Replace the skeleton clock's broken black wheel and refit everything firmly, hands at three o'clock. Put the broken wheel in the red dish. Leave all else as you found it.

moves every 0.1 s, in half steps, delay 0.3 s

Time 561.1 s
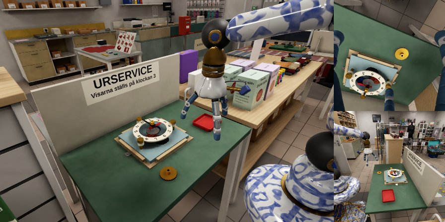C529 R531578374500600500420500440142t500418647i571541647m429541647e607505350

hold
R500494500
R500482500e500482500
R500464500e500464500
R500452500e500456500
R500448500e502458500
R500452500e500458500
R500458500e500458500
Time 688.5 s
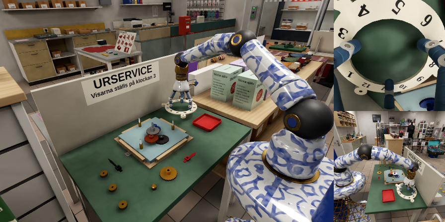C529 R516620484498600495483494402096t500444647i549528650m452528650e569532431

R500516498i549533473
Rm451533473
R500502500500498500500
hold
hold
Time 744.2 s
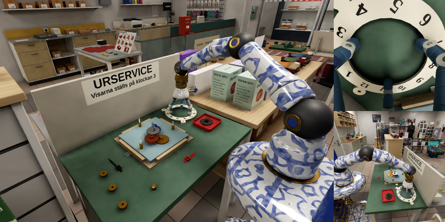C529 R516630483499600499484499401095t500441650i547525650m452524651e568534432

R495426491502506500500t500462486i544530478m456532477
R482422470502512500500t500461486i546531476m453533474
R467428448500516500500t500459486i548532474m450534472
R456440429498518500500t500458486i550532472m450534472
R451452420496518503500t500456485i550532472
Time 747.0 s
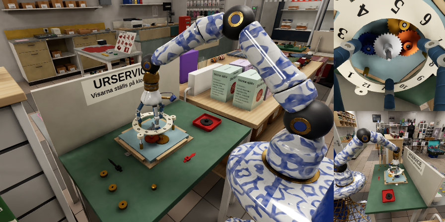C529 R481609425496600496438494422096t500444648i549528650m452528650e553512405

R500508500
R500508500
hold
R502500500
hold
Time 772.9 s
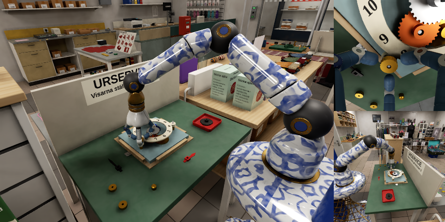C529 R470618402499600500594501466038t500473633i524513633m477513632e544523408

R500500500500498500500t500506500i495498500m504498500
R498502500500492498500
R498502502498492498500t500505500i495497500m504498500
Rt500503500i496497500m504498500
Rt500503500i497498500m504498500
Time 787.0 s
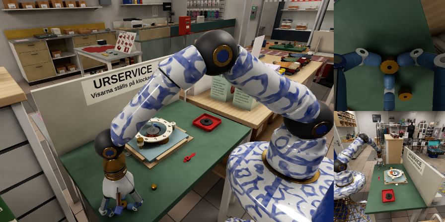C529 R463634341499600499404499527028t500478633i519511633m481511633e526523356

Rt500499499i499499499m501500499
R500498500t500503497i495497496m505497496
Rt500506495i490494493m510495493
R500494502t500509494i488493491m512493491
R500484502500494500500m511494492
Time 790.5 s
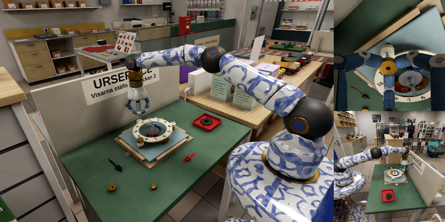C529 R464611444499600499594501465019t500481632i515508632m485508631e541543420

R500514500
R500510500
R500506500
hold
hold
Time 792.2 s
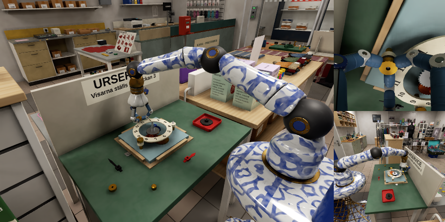C529 R463618443497600500564502424019t500481632i515507631m486508631e541543419

R502500502496604499500
R502502502498604498500
R502502502498604500500
R502500500498604500500
R502502500498604498500
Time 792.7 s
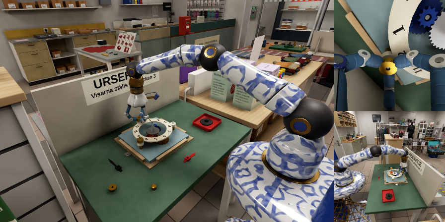C529 R463618443497600500465499406019t500481632i514508631m485508632e539540416

R502502500498604498500
R502500500498604500500
R502502500498606500500
R504502499498604500500
R502502498498604500500
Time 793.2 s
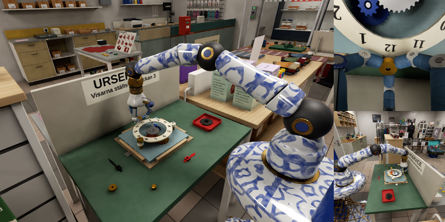C529 R463618443497600500403498475019t500481632i514508632m485508632e537538412

R502502498498604500500
R502502498496604501500
R502502498496604501500
R500502498498604500500
R499502496498604500500
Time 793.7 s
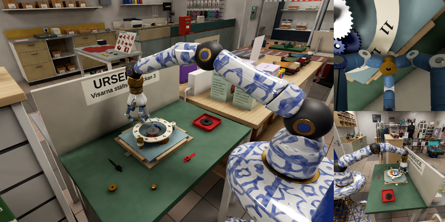C529 R463619444497600500419498558019t500482632i514508632m485508632e534537408

R499502496498604500500
R499502496498604500500
R497502496498604500500
R497502496498602500500
R497502496498580500500
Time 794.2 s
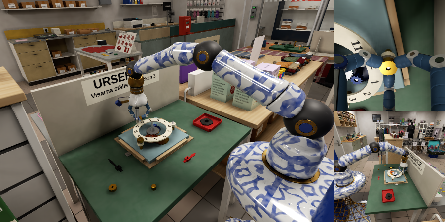C529 R463619444497600500511501599019t500481632i515508632m485508632e532536405

R497502496498540500500
hold
hold
R498500498502494500500t500506496i493494495m507493495
R495502497502486498500t500502499i497498499m503498499
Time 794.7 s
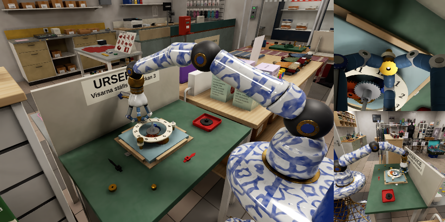C529 R463619444497600499576503565019t500482632i515508632m485508632e530535402

R495502497502470498500t500499500i501500500m500501500
R495502497502452500500t500499500i501500500m499501500
R497502496500424500500t500498500i502500500
R498502498500400498500t500497500i502500500m499500500
R500500500502390500500t500494500i506502499m496503499
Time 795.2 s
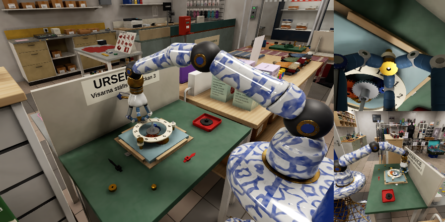C529 R463619444498600500572502570020t500481632i515509632m484509632e530536402

R500500500502388500500t500494501i507503500m494504500
R500500500502388500500m494505499
R500500500502388500500m497502500
R502500500502390500500i501501500m499501501
R502500500500390498500
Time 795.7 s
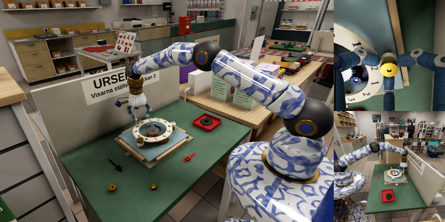C529 R463619444497600500499500600030t500476632i519511632m480511632e532536405

R500500500500390498500
R500500500502390500500
R500498500502390500500
R500498500502390500500
R500500500500390500500
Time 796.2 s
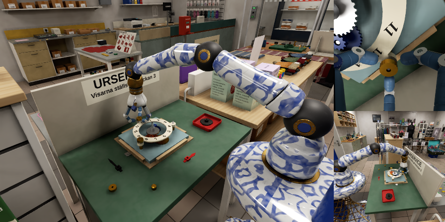C529 R463619443498600500409498541039t500473633i523513632m476514633e534537408

R502500500500390500500
R500500500502388500500e511510519
R500500500502388500500
R500500500502390500500
R500500498502390500500
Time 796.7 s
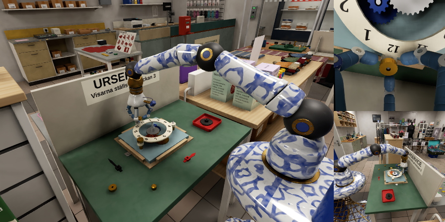C529 R463619444498600500418498443039t500473633i523513632m476514633e536539412

R500500500502390500500
R502500500500390500500
R500500500500388500500
R500500500502388502500
R500500500502390502500
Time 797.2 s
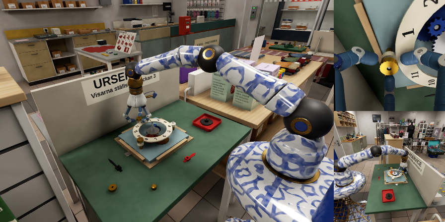C529 R463619444498600500507501400039t500473633i523513632m476514633e538541416

R502498500502398500500
R500500500500434500500
R500500500500476500500
hold
hold
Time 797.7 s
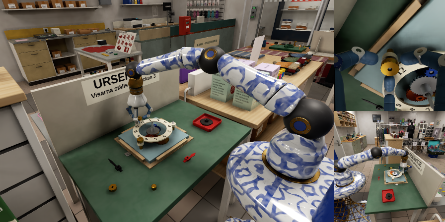C529 R463619444498600500588502453039t500473633i523513632m476514633e540543418

R500498500500500500500t500504500i498499500m503498500
R502496500500496498500t500506500i496498500m505497500
R502494500498492498500i496498500
R500496500498494498500t500503500i496498500m505497500
R500498502t500503500i496498500m505497500
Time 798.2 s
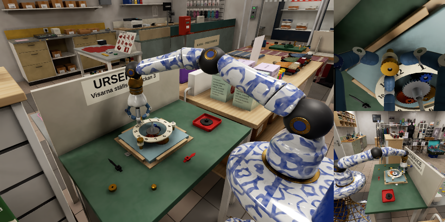C529 R463619444498600500593502463036t500475633i523513632m477513633e540543419

Ri496498500
R500498500500506500500t500500499i498499499m503498498
R500500500500544500500t500504496i493496495m507496494
R500500500500586500500t500509493i487493490m513492489
R500498500500604500500t500511493i485492489m515491489
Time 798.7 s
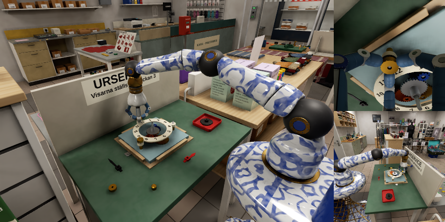C529 R463618444499600499594501466023t500480633i517510633m484510633e540546420

R500496500500608498500
R500496500500608498500t500509495m513491490
R500496500500608498500i486494491m512491491
R502494500500608498500t500508496m511492492
R500494500500610500500t500507496i488495492m510492493
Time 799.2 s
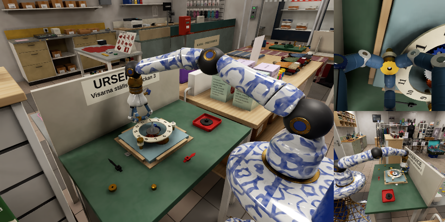C529 R463618444499600499540499408020t500482631i516508631m486509631e539544418

R500496500502608500500t500506496i489496492m509493493
R500496500500608498500t500505497i490497493m508493494
R500494500500608498500t500504498i491497494m507494495
R500494500500608500500i491498495
R500494500500608500500m506495496
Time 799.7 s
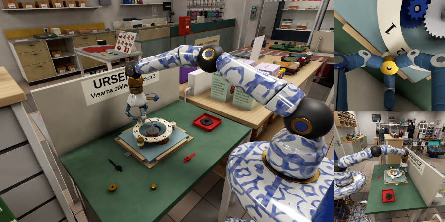C529 R463618444499600500444499417020t500481631i516508632m485509631e538541415

R500496500500608500500i492498495
R500496500500608500500t500504498i492498495
R502496500500608500500m506496496
R500496500498608498500i493499495m505496496
R500496500498610500500t500503498i494499496
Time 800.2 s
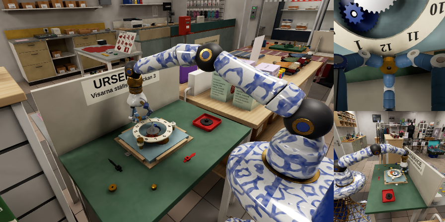C529 R463618444499600500400499504020t500481632i516508632m485508632e535539411

R500496500500608500500
R502496500500608500500
R500496498500608498500t500504497i494498496m507496496
R500496498500608498500t500505497i493498496m507496495
R500496498502608500500
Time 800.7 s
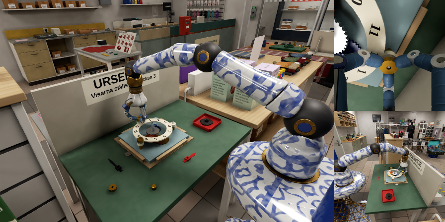C529 R463618444499600499450500586021t500480632i515509631m484508632e533538408

R500496500502608500500i493497496
R500496500500608500500m508494495
R500496500500602500500t500503498m508494494
R500494498500564500500
R500496498500524500500i494498496m507495495
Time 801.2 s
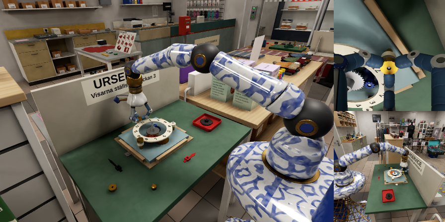C529 R463618444500600499546501589020t500482631i515509631m484509632e530537404

R500496498
Rt500502499
Ri496498497m505496496
R500496498502494500500t500501500i498499499m502499499
R500496498502486502500t500499500i501500500m499500500
R500496498502470502500i501501500m499500500
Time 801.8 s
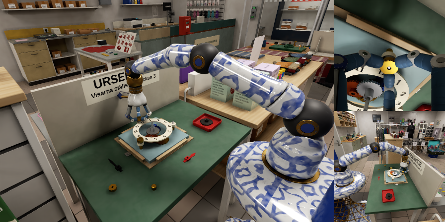C529 R463618444499600499577501564020t500481631i515509632m484509632e529537402

R502498500500452500500t500498499i502501499m499500499
R502500500500424498500t500497499m498501499
R500500502500402500500t500494500i505503500m495504499
R500500502500392500500t500494501i505503501m494505500
R502500500500390500500i505503501m496503500
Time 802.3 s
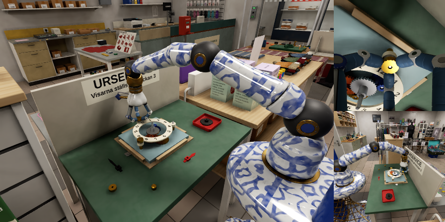C529 R463618443498600500565501576024t500480632i517510632m482510633e530536402

R502500500500390500500t500498501
R500500500500388500500
R500500500500388500500
R500500500500390500500
R502500500500390500500
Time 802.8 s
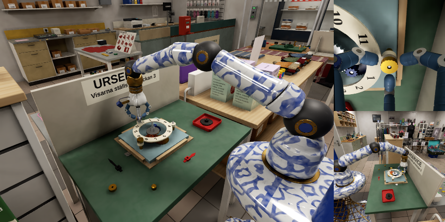C529 R463618444499600500479500598037t500474632i522513632m476514632e532536406

R500500500500390500500
R500498500500388500500
R500498500500388500500e511510519
R502500500500390500500
R502500500500390500500
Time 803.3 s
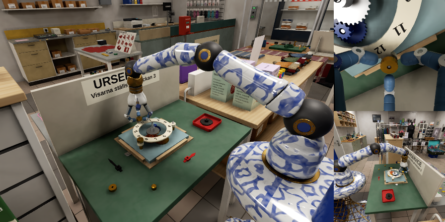C529 R463618444499600500405499531038t500473633i523514632m476514632e534537409

R500500500500390500500
R500500500500390500500
R500500500500390502500
R500500498500388502500
R500500498500388500500
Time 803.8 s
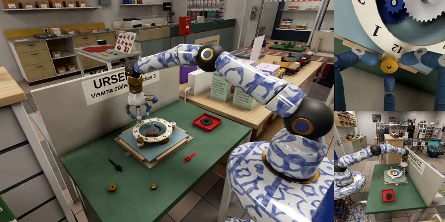C529 R463617444499600499432499427038t500473633i523514632m476514632e537540413

R500500500502388500500
R500500500500390502500
R502500500500390500500
R502500502500390500500
R500498500500396500500e510514513
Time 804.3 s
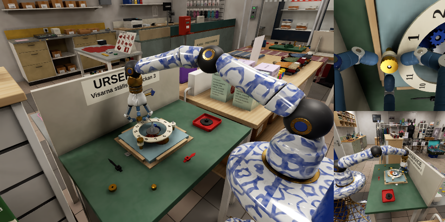C529 R463618444499600500528500404038t500473633i523514632m476514632e538542416

R500498500500434502500
hold
hold
R500500498500500500500
hold
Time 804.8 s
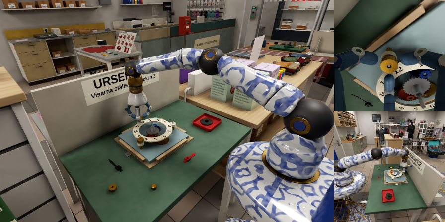C529 R463617444499600500592501462038t500473633i523514632m476514632e540544419

Rt500504500i498499500m502499500
R500502500500496500500t500506500i496498500m504498500
R498504500500492498500
R498502500500494498500t500504500i496497500m504498500
Ri496497500m504498500
Rt500502500i496498500m504497500
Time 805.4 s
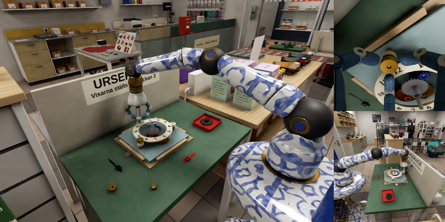C529 R463618444499600500593501464034t500476633i522513632m478513632e540544419

R500500500500506500500t500499499i498499499m502499499
R500500498500544500500t500503497i493496496m506496496
R500498498500584500500t500507495i489493492m511494492
R500498500500604500500t500509495i487493491m512493491
R500498500500608500500t500509495i486493490m512492491
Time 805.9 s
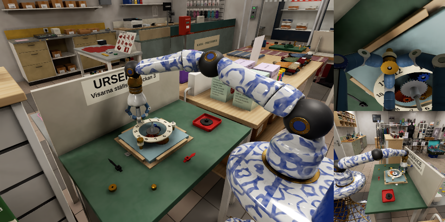C529 R463618444500600500594500465024t500480632i517510633m483510632e540547420

R500498500500608500500t500510494i485492489m513492490
R500498500500608498500
R500496500500610498500t500509495i486493490m512492491
R500496500500610500500t500508495m511492492
R500496500500608500500m511493492
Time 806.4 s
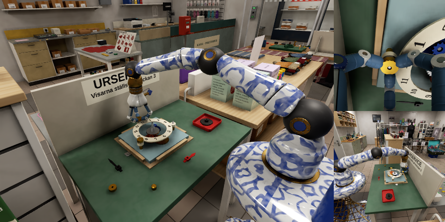C529 R463618444499600500531500405020t500482631i516509631m485509631e539543418

R500496498500608500500i487494491
R500496498500608500500t500507496m510494493
R500496498500608500500i488494492
R500496498500608498500
R500496500500608498500i489495492m509495493
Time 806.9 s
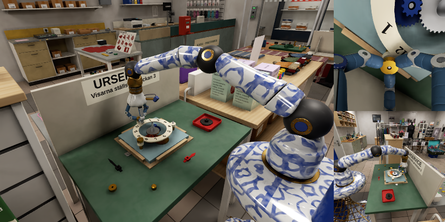C529 R463618444499600500436499423020t500481631i516509631m485509631e537541414

R500496498500608500500t500507496m509495494
R500496498500608500500
R500496498500608500500t500506496i490495493
R500494498502610500500i491495493
R500494498502608500500m509495494
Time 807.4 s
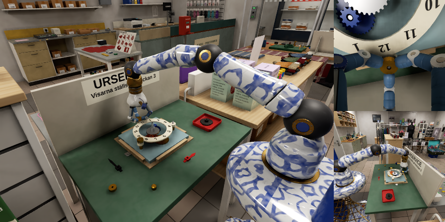C529 R463618444500600500401500513020t500481631i515509631m485509631e535539411

R500494498500608500500
R500494498500608500500
R500494498500608500500
R498494498500608500500
R498494500502608500500
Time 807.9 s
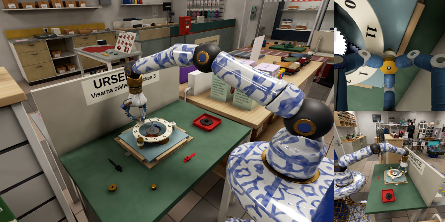C529 R463619444500600500449500586020t500481631i515509631m484509631e533538407

R500494500502608500500
R500494500502602500500t500505497i492495494m509495494
R498494500500564500500
R498494500500522502500
Rm508495494
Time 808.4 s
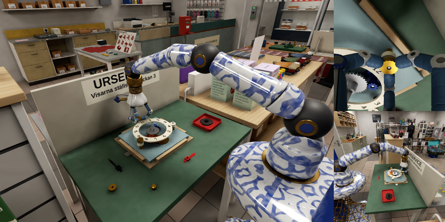C529 R463619444500600499546501589020t500482631i515509631m484509631e530537403

Ri492496494
R500500500500500500500
hold
hold
R500498500
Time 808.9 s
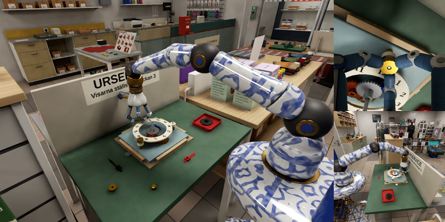C529 R463619444499600499576502565020t500482631i515509631m484510631e530537402

R500500500500500500500
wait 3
Ri492496495m508495495
R500496500502492498500t500502499i496498498m504498498
R500494500502484498500t500499500i499500500m501500500
R500494500502468500500i501500500m499500500
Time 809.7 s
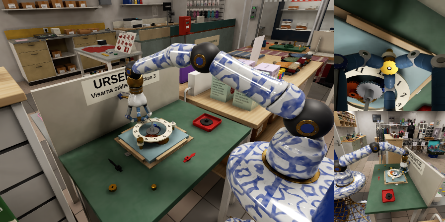C529 R463619444498600499577502564020t500482631i515509631m484510631e530537402

R500496500500450500500t500498500i502500499m499501499
R500500500500424498500t500498500i502500499m499501499
R500502502500400498500t500496500i503501499m497502499
R502500500500388500500t500494500i506503500m495503500
R502498500500386500500t500495501i505503501m495502501
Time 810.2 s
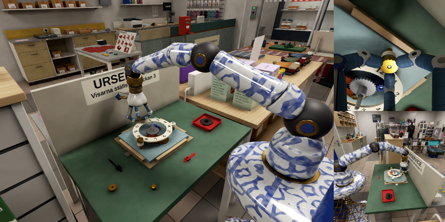C529 R463618444499600500565501576023t500481631i516510632m483510632e530536403

R500498500500388500500
R500502502500388500500t500498501i502501501
R502500502500388500500
R502500500500386500500
R500500500500386500500
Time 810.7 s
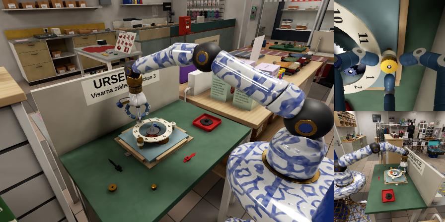C529 R463618444499600500466500594036t500474632i522513632m478513632e532537406

R500500500500386498500
R500498500500388498500
R500500498498388500500
R500500500498388500500
R502500500500386500500e511510519
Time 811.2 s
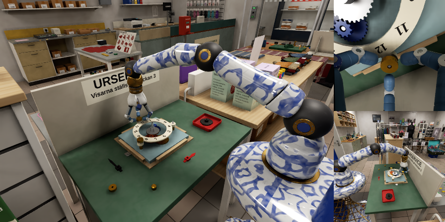C529 R463618444499600500404499528037t500473632i523513632m477513632e534538409

R502498500500386500500
R500498500500386500500
R500500500500388500500
R500500500500396500500
R500500500500434502500
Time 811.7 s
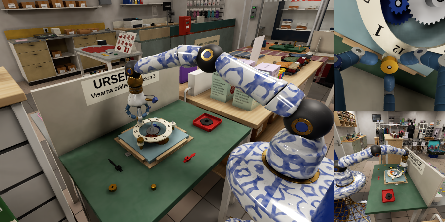C529 R463618444499600500437499423037t500473632i523513632m477513632e537540414

R500500500500476502500
R500500498500496500500
hold
R500500500
Rt500504500i498499500m502499500
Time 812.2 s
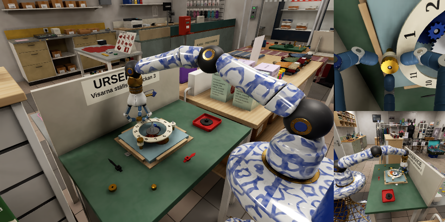C529 R463618444499600500503500400037t500473632i523513632m477513632e538541416

R500500500498496500500t500506500i496498500m504498500
R500502500498492500500
R500502500500492500500t500504500i496498500m504498500
Ri496498500m504498500
R500500498500500500500t500503500i496498500
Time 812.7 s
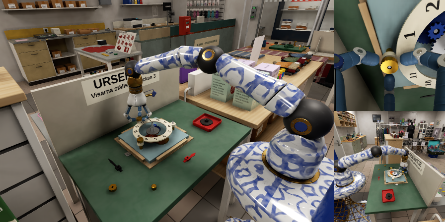C529 R463618444499600500503500400035t500475632i522513632m478513632e538542416

R500500500500508500500t500500499i498499499m502499499
R500500500500546500500t500504497i493496495m507496496
R500498500500586500500t500509494i487492490m513492491
R500498500500606500500t500511493i484491488m516490488
R500496502500610498500i485492489m514491489
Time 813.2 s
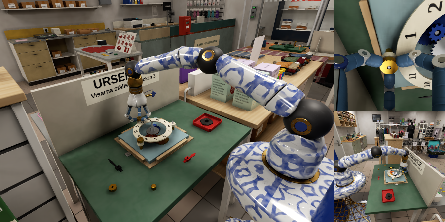C529 R463618444499600499507499400023t500481633i517510633m483510632e538542416

R500496500500610498500i486492490m513491490
R500496500500610500500t500510494i487492491
R500496500500608500500t500509495i488493492m511492492
R500496500500608500500t500508495i489494492
R500496500500610500500i490494493m510493493
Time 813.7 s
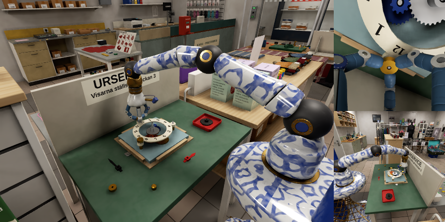C529 R463619444500600499424499435020t500481631i515509631m485510631e536540412

R500496500500610500500t500507496i491495494m509494494
R500496500500610498500t500506496m508494494
R500496500500610498500i492496495m507494495
R500496498502608500500i493496495m507495495
R500496498502610500500t500506496
